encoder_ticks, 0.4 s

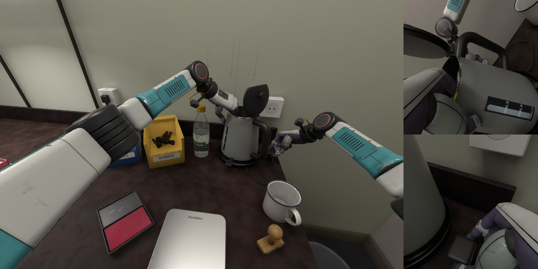R joints 79 30 -57 42 91 -62 5, 749 -209 39, -19 52 -83, 98 12 -15, 15, tips 14 21 122, 18 70 123, 7 32 71, -8 29 64, -17 31 57. L joints 92 12 -61 46 94 -69 -72, 747 -4 171, 37 -7 -93, 5 100 -6, 0, tips 17 -40 121, 21 -54 120, 5 -53 122, -12 -58 119, -26 -66 108. Torso joints 256. Camera 175 13 444, 85 13 -51, 15 -99 0
2943,2387,1405,2528,3084,1348,2110,15,14,21,122,18,70,123,7,32,71,-8,29,64,-17,31,57,3100,2184,1353,2571,3116,1266,1224,0,17,-40,121,21,-54,120,5,-53,122,-12,-58,119,-26,-66,108,256

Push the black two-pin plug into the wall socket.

2942,2400,1405,2554,3080,1345,2128,0,19,58,108,21,30,109,7,32,70,-9,29,63,-17,31,58,3092,2190,1360,2581,3122,1274,1220,0,23,-83,89,20,-46,118,5,-42,116,-11,-54,117,-29,-61,107,256
